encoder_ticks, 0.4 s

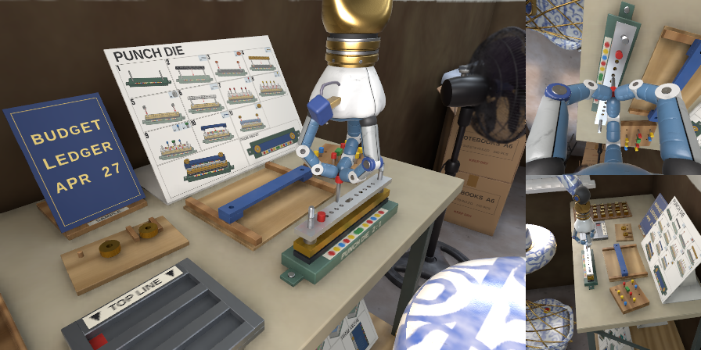R joints -41 18 -56 131 24 41 -18, 383 -56 918, 0 0 -100, 97 -25 0, 5, tips 0 -11 132, 9 5 132, -9 5 132. Torso joints 519. Base. Camera 158 301 1126, 65 -61 -44, -69 -72 -2
1584,2258,1406,3539,2318,2514,1844,5,0,-11,132,9,5,132,-9,5,132,519,0,0,2048

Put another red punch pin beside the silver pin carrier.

1604,2274,1427,3544,2342,2498,1823,0,0,-8,131,5,3,129,-5,3,129,519,0,0,2048
